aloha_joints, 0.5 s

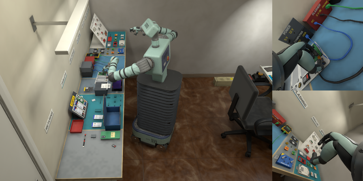R joints -19 73 38 135 66 -54 44, 429 -401 271, 56 -5 -82, 82 16 55, 19, tips 14 17 91, 14 61 92, 6 37 62. L joints 63 26 -65 90 56 -105 120, 537 43 6, 1 0 -100, -97 -25 -1, 6, tips 14 -26 90, 15 -53 91, 6 -36 62. Torso joints 245. Base. Camera -464 1690 1450, 28 -69 -66, -93 -38 0
[1.094, 0.458, -1.138, 1.572, 0.983, -1.831, 2.095, 0.08, 0.014, -0.026, 0.090, 0.015, -0.053, 0.091, 0.006, -0.036, 0.062, -0.331, 1.272, 0.670, 2.364, 1.148, -0.947, 0.762, 0.24, 0.014, 0.017, 0.091, 0.014, 0.061, 0.092, 0.006, 0.037, 0.062, 0.245, 0.000, 0.000, 0.000]

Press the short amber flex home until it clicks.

[1.081, 0.439, -1.158, 1.519, 0.943, -1.771, 2.070, 0.09, 0.014, -0.026, 0.090, 0.015, -0.054, 0.092, 0.006, -0.036, 0.063, -0.319, 1.282, 0.653, 2.351, 1.144, -0.942, 0.764, 0.24, 0.014, 0.017, 0.091, 0.014, 0.061, 0.092, 0.006, 0.037, 0.062, 0.244, 0.000, 0.000, 0.000]
